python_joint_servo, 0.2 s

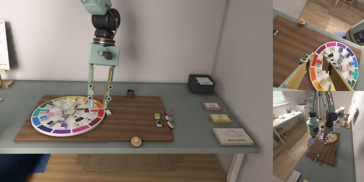R joints 4 34 111 -9 50 -50, 646 -85 89, -26 -10 -96, -78 61 14, 42. Torso joints 51. Base. Camera 68 -699 566, 72 53 -45, 61 -79 5
arm.servo_j([0.073, 0.589, 1.943, -0.155, 0.868, -0.881])
arm.gripper.move(0.042)
torso.move(0.051)
base.move(0.000, 0.000, 0.000)

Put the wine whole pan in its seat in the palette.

arm.servo_j([0.095, 0.617, 1.889, -0.101, 0.929, -0.791])
